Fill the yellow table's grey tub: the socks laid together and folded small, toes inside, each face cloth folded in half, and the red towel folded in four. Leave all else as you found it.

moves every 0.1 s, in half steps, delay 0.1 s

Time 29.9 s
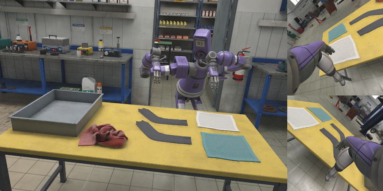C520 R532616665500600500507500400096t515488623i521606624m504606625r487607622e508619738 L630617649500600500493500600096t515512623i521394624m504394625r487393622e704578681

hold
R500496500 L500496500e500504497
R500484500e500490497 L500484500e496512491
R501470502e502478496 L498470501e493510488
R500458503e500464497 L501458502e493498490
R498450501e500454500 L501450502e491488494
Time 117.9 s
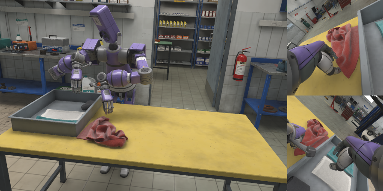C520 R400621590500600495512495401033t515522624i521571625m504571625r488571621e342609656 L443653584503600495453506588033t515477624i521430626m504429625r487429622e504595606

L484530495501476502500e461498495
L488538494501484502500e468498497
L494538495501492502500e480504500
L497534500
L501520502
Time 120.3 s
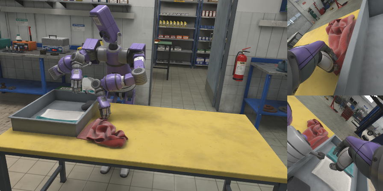C520 R400620591500600495512495401033t515522624i521571625m504571625r488571621e342609656 L440662583502600497441504581010t515466625i521439625m504445625r487449622e497596606

Lt500494499i500504500m500505500
Lt500498499i500505500m500506500
Li500506500m500502499
Li500505500
Li500507499
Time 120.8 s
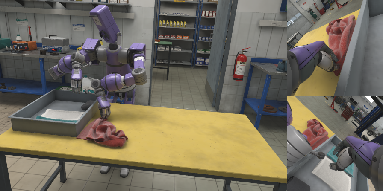C520 R400620591500600495512495401033t515522624i521571625m504571625r488571621e342609656 L440662582502600496441504581005t515466625i521444626m503448626r487453622e497596606

Li500507499
Li500507499
Li500505499
Lt501486496i499508497m501504498
Lt502475491i499513494m501507497
Lt504468487i498517492m501509496
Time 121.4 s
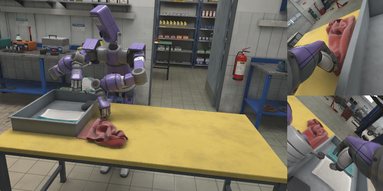C520 R400620591500600495512495401033t515522624i521571625m504571625r488571621e342609656 L440662582502600496441504581002t515466625i521449626m504448625r487453622e497596606

L501502502t503470487
L501480502
R499502498 L506456501500502500500t503471487m501509495e508462491
R492508499500502500500 L524448499500512500500e531442492
R484512499500506500500 L546460498500522500500e560448500
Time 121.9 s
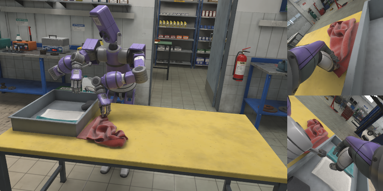C520 R399621590500600495511495401033t515522624i521571625m504571625r488571621e342609657 L443655582502600496444504583000t516464624i523448626m505449625r487453622e500589605

R480516497500508500500 L562478496500530500500e583462510
R478520497500510500500 L572488496499536498500i496518492
R475522496500510500500 L575492496499536498500
R476522498500508500500 L573494497500536500500m500509496e605494543
R480518497500508500500 L559496498502530499500i495518492e589494541
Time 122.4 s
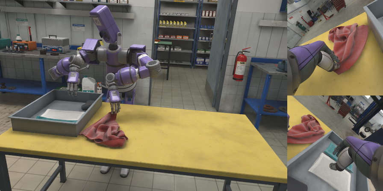C520 R393626590500600495503495400033t515522624i521571625m504571625r488571621e339611661 L461651582501600495472505596000t517464624i524448626m505449625r487453622e526583611

R486512498500506500500 L543496497500522500500e560490533
R492506499 L522498499
R497502500 Lt502470487
L500500500500500500500
Li497519491
Lm500509495
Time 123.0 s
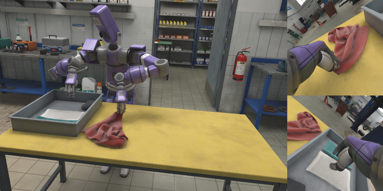C520 R391628589500600495501495400033t515522624i521571625m504571625r488571621e339611662 L466650581501600495482505598000t516463624i523448626m505449625r487453622e534581616

Li497520491
hold
hold
hold
hold
B499501500
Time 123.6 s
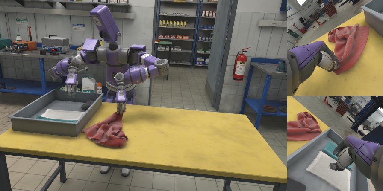C520 R391628589500600495501495400033t515522624i521571625m504571625r488571621e339611662 L466650581501600495482505598000t516463624i523448626m505449625r487453622e534581616

B496504501
B492509502
B487514504
R504498502 B483519505
B479524506
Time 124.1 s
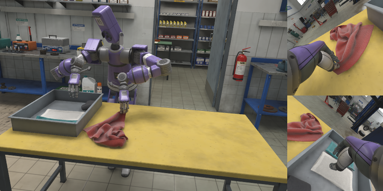C520 R399628593500600495502495400033t515522624i521571625m504571625r488571621e346611665 L474650585501600495481505598000t516463624i523448626m505449625r487453622e541581620

L501500502 B476528506
B473530507
B471532508
B469535509
B467537509
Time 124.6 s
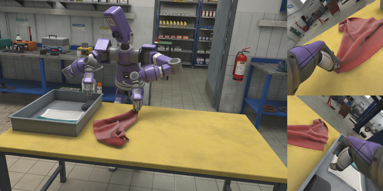C520 R422628603501600495504495400033t515522624i521571625m504571625r488571621e367611673 L497650597501600495478505597000t516463625i523448626m505449625r487453622e563581634

B467536509
B466537509
B467537509
B469535508
B470534508
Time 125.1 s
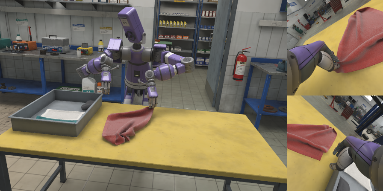C520 R448628616501600495508495400033t515522624i521571625m504571625r488571621e391611684 L524650613501600495475505597000t516463625i523448626m505449625r487453622e588581652

B472531508
B475528507
B478524506
B482520505
B486517504
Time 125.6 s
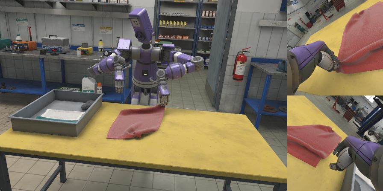C520 R467628625501600495510495401033t515522624i521571625m504571625r488571621e408611693 L543650625501600495473505596000t516463624i523448626m505449626r487453622e606581665

B490512503
B494506502
hold
hold
hold
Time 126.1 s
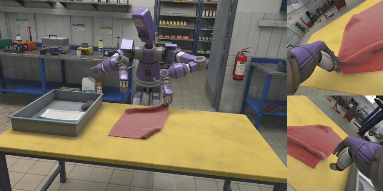C520 R471628628501600495511495401033t515522624i521571625m504571625r488571621e412611695 L547650627501600495472505596000t516463624i523448626m505449626r487453622e610581668

hold
hold
hold
hold
R514522499r500499500
R529548498500502500500t501507499i500496499m500498500
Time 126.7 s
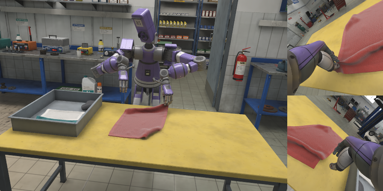C520 R472628627501600495511495401033t515522624i521571625m504571625r488571621e412612694 L547650627501600495472505596000t516463624i523448626m505449626r487453622e610581668

R540570497500504500500t500501500i500498500
R546580498501504502500t501506500i500497500
R546586498503504500500t501514497i500492499m500496499
R539580498502504499500t500499500i500501500m500500501
R526570501m500501500
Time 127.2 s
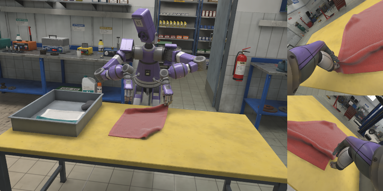C520 R483648627500600497507497400017t516533623i521564625m504567625r488570621e421623695 L547650627501600495472505596000t516463624i523448626m505449626r487453622e610581668

R516560501t499491502e510520510
R507550500m500501500
R502542499
R500522500
hold
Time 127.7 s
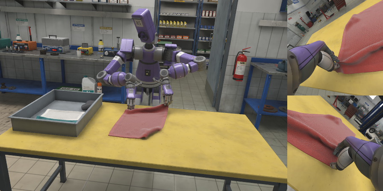C520 R486662627501600496507496400030t515524624i521569625m504569625r488570621e423627697 L547650627501600495472505596000t516463624i523448626m505449626r487453622e610582668

R498506501
hold
Rt500503500i500498500m500497500r500498500
Rt500505500i500496500m500495500r500495500
Rm500495500
Rt500505500i500496500m500495500r500495500
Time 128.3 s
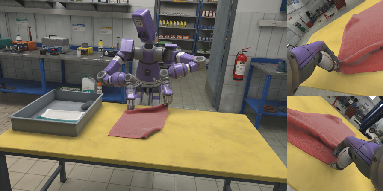C520 R486662627501600496507496400023t515527624i521566625m504565625r488566621e423627697 L547650627501600495472505596000t516463624i523448626m505449626r487453622e610582668

Rt500505500i500496500m500495500r500495500
Ri500496500m500495500r500495500
Rt500505500i500496500m500495500r500495500
Rt500505500i500495500m500495500r500495500
Rt500506500i500495500m500495500r500495500
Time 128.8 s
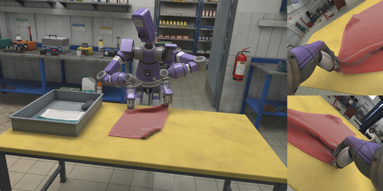C520 R486662627501600496507496400013t515532625i521561626m504559626r488559622e423627697 L547650627501600495472505596000t516463624i523448626m505449626r487453622e610582668

Rt500507500i500495500m500494500r500495500
Rt500502499i500494500m500494500r500495500
Ri500494500m500494500r500495500
Ri500493499m500494499r500495500
Rt500508498i500495498m500498499r500495500
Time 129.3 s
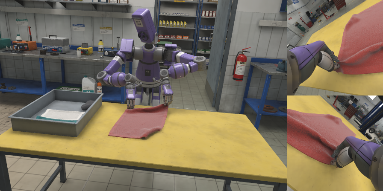C520 R486662626501600496507496400006t515532625i521555626m504551626r487551622e423627697 L547650627501600495472505596000t516463624i523448626m505449626r487453622e610582668

R500508503501500502500t502520494i499490495m501496497
Rt503529489i499486493m501494496
R501502502t503530487i499486493m501492495
R500488500i498486494
R500470500
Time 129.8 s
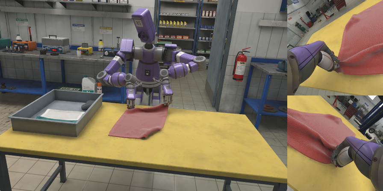C520 R486661627500600496507496400000t515538624i523552624m505552625r487548622e423627697 L547650627501600495472505596000t516463624i523448626m505449626r487453622e610582668

R498452501
R500440500i499485494
R500450500
R500460500i500485493
R500480500m500490495
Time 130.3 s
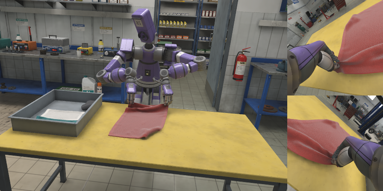C520 R486649627500600496507496400000t513538624i518552625m505552626r488547622e423623693 L547650627501600495472505596000t516463624i523448626m505449626r487453622e610582668

R500494500
R500500500
hold
hold
hold
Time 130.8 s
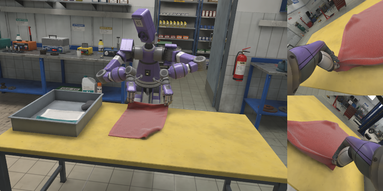C520 R486648627500600496507496400000t512538624i517553625m503552626r488547622e423623693 L547650627501600495472505596000t516463625i523448626m505449626r487453622e610582668

hold
R494482499500506500500 L496478491500510500500
R489460496497510500500e498482487 L490456480497520500500
R485440494496514501500e498474481 L486436471497528500500
R482430493496518501500e502472476 L483424465497534500500
R481424494497520500500 L482416463497538500500
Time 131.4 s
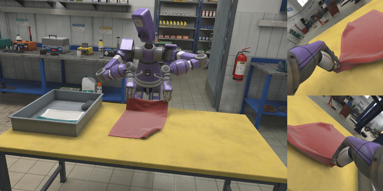C520 R483636626500600494497494400000t512538624i517553625m503553626r487548622e423618689 L544638621501600493491507599000t516463625i523448626m505449625r487453622e613575670

R481416494497520500500 L483408460497538500500
R483410498496516501500e507482480 L481404462496534501500e507458512
R484404499492514503500e499444466 L481398462492530503500e503456510
R486400501492512503500e479410463 L482396463492526503500e500460507
R487398502491508502500e473396470 L485398466491522502500e495468504
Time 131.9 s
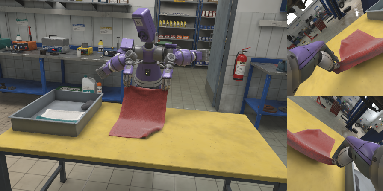C520 R478611625498599488482488402000t512538624i517553625m503553626r487548622e423604680 L539611611497599489522512597000t517463624i523448626m505449625r487453622e614564673

R489398506490506503500e476392481 L483396468490518503500e491466502
R490396507490506503500e479388488 L483396468488518504500e490466500
R492396509491508502500e485388496 L485396474490518503500e488468501
R494394509491508502500e490388503 L489394478491518504500e488468501
R496390511490504503500e490388513 L494390485489514506500
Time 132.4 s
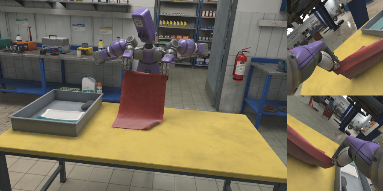C520 R476583626494598479476478405000t512538624i517553625m503553626r487548622e418575678 L534583603491598480537521590000t517463624i523447626m505449625r487453622e611555673

R498388514488500501500e491388524 L497390490488510504500e496482505
R500392517488496501500e492396533 L500394500490506503500e490468507
R503390518488494501500e497400540 L502392506488502504500e491460512
R506388521488492501500e503410538 L506390511488500504500e494462515
R508390521488492504500e510434527 L509394516489500506500e493474508
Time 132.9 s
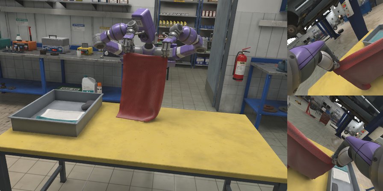C520 R476554630494595469480468407000t512538624i517553625m503553626r487548622e417547686 L534553603486595471541532585000t517463624i523447626m505449625r487453622e609546675

R508392521488492504500e519446518 L510392517489502506500e491480504
R506404515490494503500 L508406511491502504500e484486495
R493462488500498500500 L494464485500500500500e472498479
R479528456510502497500t506527488 L479532456511500494500
R469576433519506496500 L471576434516500491500
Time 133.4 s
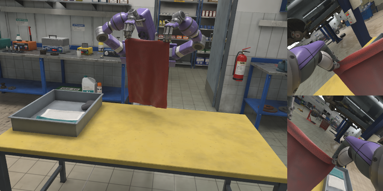C520 R476539630494594466483466408000t512538624i517553625m503553626r487548622e420541688 L534539602485594469541534584000t517463624i523447626m505449625r487453622e603544672

R468588431519506496500 L469586433518500491500
R469592436519506496500 L471590434518500491500
R470592437519506496500e494544482 L470590437518500491500
R469592436520508497500e500542480 L470590437516500491500
R469588438520508497500e504540479 L473584440516500491500
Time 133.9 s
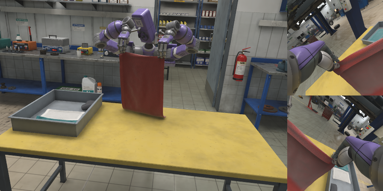C520 R468562613497599484476484404000t512538624i517553625m503553626r487548622e419552682 L525563585493599486544516589000t517463624i523447626m505449625r487453622e588550661

R474576449516506498500e505530484 L478570451514500492500
R482556463510504497500 L483552465509498496500
R491532482 L492526483503498498500
R497514492
L503500500
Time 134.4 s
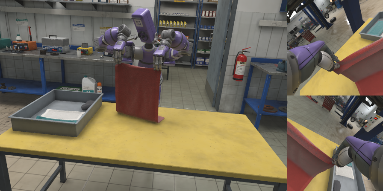C520 R464574605499600493472493404000t512538624i517553625m503553626r487548622e420557680 L522574577497600494544507590000t517463625i523447626m505449625r487453622e578553657

hold
hold
hold
hold
hold
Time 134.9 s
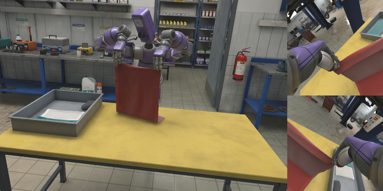C520 R464574605499600493472493404000t512538624i517553625m503553626r487548622e420557680 L522574577497600494544507590000t517463625i523447626m505449625r487453622e578553657

hold
hold
hold
hold
hold
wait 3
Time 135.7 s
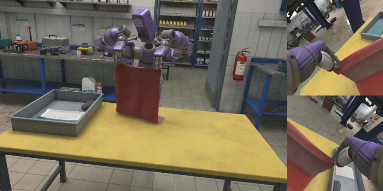C520 R464574605498600493472493404000t512538624i517553625m503553626r487548622e420557680 L522574577497600494544507590000t517463625i523447626m505449625r487453622e578553657

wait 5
R490516487495502504500 L492518483494502502500
R484536472489504506500 L482538466488504507500
R475554456482508506500 L474558449483504510500
R470564447476510508500 L469570438478504511500
R469568446474510509500 L465576437477504512500e479550486
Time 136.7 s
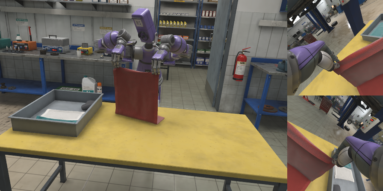C520 R460582598494598483469482407000t512538624i517553625m503553626r488547622e418564679 L517583569491598484545518587000t517463624i523447626m505449625r487453622e576562654

R466570445474508509500 L463578435477504512500
R466572445476510511500e496540498 L465576434475504514500
R468570444474510509500e500534497 L463574435475506514500
R471572449473510510500e505544494 L467578440472506513500
R478572461474510509500 L475578451474504512500
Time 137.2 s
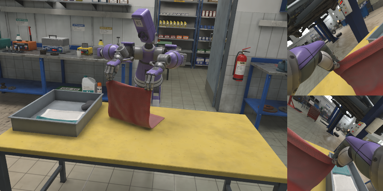C520 R451601583483591463464459416000t512538624i517553625m503553626r487547622e418575678 L507603551479591465546541579000t517463624i523447627m505449625r487453622e563577651

R504564502490506503500 L500570490489502506500
R527558545505504496500 L524562532505500496500
R541548571514502492500 L541548561514500492500
R547544579517500492500e490506507 L545544573517500490500
R547548579520500493500 L547544575519500488500
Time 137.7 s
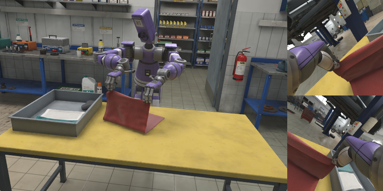C520 R456616590482591463460459418000t512538624i517553625m503553626r488547622e417582679 L510620556478591464547542578000t517463624i523447627m505449625r487453622e577584653

R546552578523500490500 L545548573522500489500e572498519
R544558575524500489500 L543554570523500488500e556498518
R541564571524500489500 L541558567525500486500e546500518
R539568565526500488500 L540562563525500486500e535506513
R538568564528500487500 L540562563526500485500e528506511
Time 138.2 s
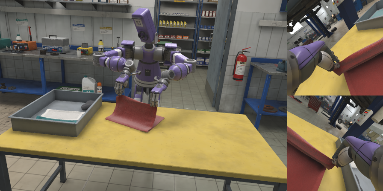C520 R469632611491598482457480412000t512538624i517553625m503553626r488547622e418587679 L522634575489598482551521584000t517463624i523447626m505449625r487453622e592585658

R535566559529500486500 L536560558528500484500e518504507
R534564555529500486500 L534560555528500481500e506502501
R527552542528500487500 L527550542527500482500
R520544533524500489500 L521540534525500486500
R510526517515500494500 L513524520516500491500
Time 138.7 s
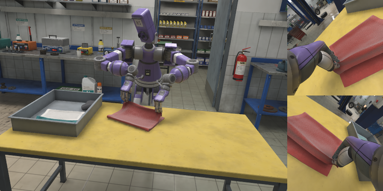C520 R478648626504600507456508411000t512538624i517553625m503553626r488547622e419594679 L530649589504600506552493585000t517463625i523447626m505450625r487453622e594586659

hold
hold
hold
hold
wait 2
R498504501508500497500 L502502503511500494500
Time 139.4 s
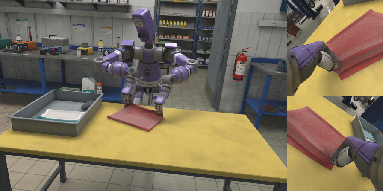C520 R479650628505599511456512411000t512538624i517553625m503553626r488547622e420595679 L532651591506599510551488585000t517463625i523447626m505450625r487453622e593586658

R500508503517500492500 L504504505522500486500
R500510500520500490500 L502506503527500482500
R500512500518500491500 L502508503525500486500
R499518498511500494500 L500516497
R498526497502500499500 L497524492500500500500
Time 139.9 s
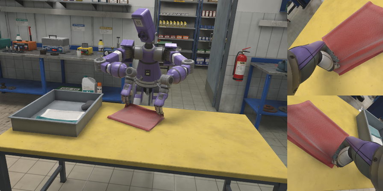C520 R479653628512596524457527414000t512538624i517553625m503552626r488547622e420596679 L533653592517594529549467581000t517463625i523448626m505450625r487453622e583586655

R496528495492500503500 L496528491489500506500
R498524497488500507500 L497524492482500509500
R500518500485500506500 L498518494478500511500
R501514502483500508500 L500514497478500514500
R498508501 L500508500484500509500
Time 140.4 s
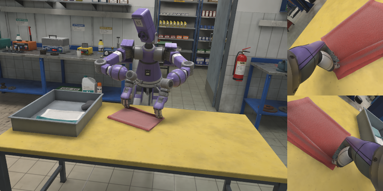C520 R479659627508598516457518412000t512538624i517553625m503553626r488547622e420599680 L531658590510598516551481584000t517463625i523447626m505450625r487453622e588590657

hold
R497502500500500500500 L502502499
hold
hold
R500500500m501490495 Li496520491m500509496
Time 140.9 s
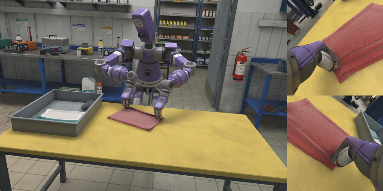C520 R479659627507599513456514411000t512538624i517553625m503553626r488547622e420600680 L531659590507599512551486585000t517463625i523447626m504449625r487453622e590591658

Rt505516494i503493497m501498498r499507501 L502500499t500482493i497510496m500500499r499492501
Rt503494500i503510501m500514500r499518501 Lt499504499i499490500m499486500r499482502
R498498501t502479501i502520501m501524501r500528501 L502498499t498520500i499477500m500474501r499475501
Rt501475501i501523500m500520500r500521500 Lt499524500i499477499m500479499r500477500e502490499
Ri501518499m500519499r501510499 L498496501t499521500i499481498m500485499r501486498
R502498499t500493500i501508500m500513499r501506499 L498496501t500508500i500493499r501493499
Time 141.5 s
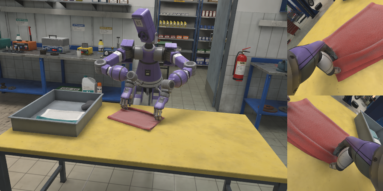C520 R478659627506599513456514411044t515516625i520576625m504575625r487575622e420600680 L531659590507599512551486585045t515484624i521424626m504425625r486424622e590590658

R502492499m500511499 L500492500t500501500m500497500r501497499
R502470503e496480495 L501470504
R505444506m500502500e495468494 L503444510
R512430499498494501500m500496501e500466490 L506430525500494500500
R519430488497488500500m500494501e506468488 L505432536498488501500
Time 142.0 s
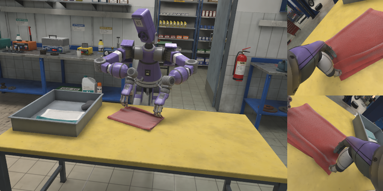C520 R480648627506599512458514410051t515515625i521578626m504584624r488579622e420594679 L532648593507599511550487586049t515485624i521422625m504422625r487421622e594584659

R518452484496478498500m500494501e502478493 L502454536497478502500
R514470479496470498500e493484500 L501468532497468502500
R512480476496466498500e494488502 L499480536497462502500
R516478471495464496500e496488501 L499478538494460502500
R519476468495464496500 L498478544494460502500
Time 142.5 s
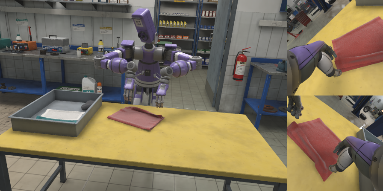C520 R484639621505599510484511402048t515515625i521578626m504578625r488579622e419589678 L532639602502600508523492597049t515485624i521422625m504422625r487421622e601579662

R519476468495466496500 L499478546497462502500
R519476468494466495500 L498476544497462502500
R519478468494464495500 L499478546496460501500
R519478468493464498500 L498478547494460502500
R520476467493466498500 L497478545494462502500
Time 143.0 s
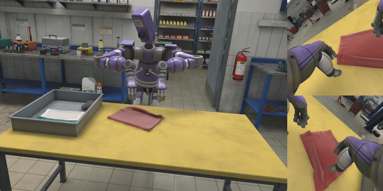C520 R489633613505600507517506402048t515515625i521578626m504578625r488579622e420587677 L532633615497600503487497599049t515485624i521422625m504422625r487421622e602577662

R519478468495466496500 L498478544497464502500
R519478468495464496500e511488492 L497478545497462502500e482488489
R519478468495466496500 L497478545496462501500e475486486
R517478470495468496500 L497478542496464501500e475488486
R514484475495472496500 L499484536497470502500e477486490
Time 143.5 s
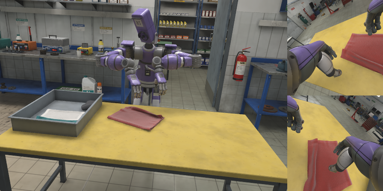C520 R494627604506600504547500412048t515515625i521578626m504578625r488579622e424585674 L531627626495600496454501589049t515485624i521422625m504422625r487421622e597575660

R511486482496480498500 L499486526498478501500e480474493
R506494491497490500500 L498492514500488500500e486482495
L498498504e493494498
Le497496500
R498498501500500500500 L502500499500500500500
